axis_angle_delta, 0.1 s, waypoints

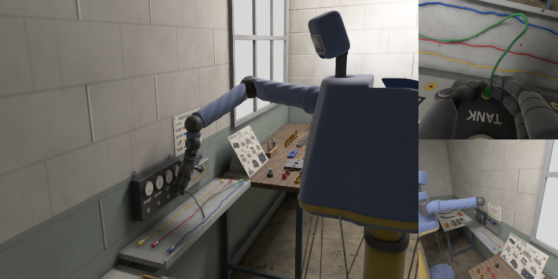R 815 -125 136, 29 0 -96, -10 99 -3, 7, tips 0 -16 176, 15 14 177, -15 15 177. Base. Camera -99 1441 841, 42 -88 -24, -91 -42 -4

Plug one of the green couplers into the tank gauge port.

position: 0.9 0.0 0.1; rotation: 0.52 -0.73 0.45 0.4; gripper: 0.0; thumb: 0.0 3.4 -1.9; index: 0.0 -2.4 -1.2; middle: 0.0 -2.5 -1.2
base: 0.0 0.0 0.0
